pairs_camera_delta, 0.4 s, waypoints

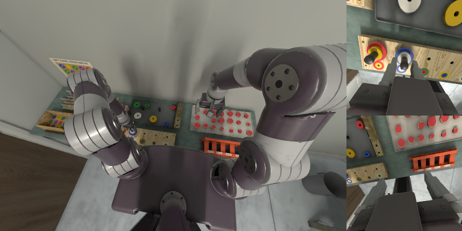R 168 -15 639, 0 48 88, 99 14 -8, 94. L -280 86 843, 0 47 88, 99 14 -8, 35. Base. Camera 874, 0 -48 -88

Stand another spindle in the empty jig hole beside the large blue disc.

R: position x=+0 y=+1 z=+0 rotation rx=+0.1 ry=+0.0 rz=+0.0 | L: position x=+40 y=-44 z=-47 rotation rx=-0.5 ry=-0.3 rz=-0.4 grip=-6 | base forward=+0 left=+0 turn_left=+0.0
